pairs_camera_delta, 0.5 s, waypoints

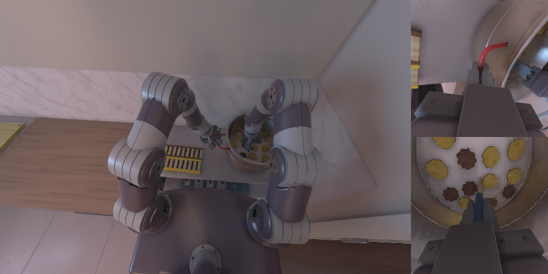R 240 54 802, 15 59 79, 97 7 -23, 18. L 71 28 778, 50 42 76, 86 -35 -37, 9. Base. Camera 1613, 0 -55 -84

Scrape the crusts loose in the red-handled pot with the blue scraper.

R: position x=+13 y=+4 z=+0 rotation rx=-0.4 ry=+0.0 rz=+0.1 grip=-18 | L: position x=+0 y=+0 z=+0 rotation rx=-0.1 ry=-0.1 rz=-0.1 grip=-9 | base forward=+0 left=+0 turn_left=+0.0
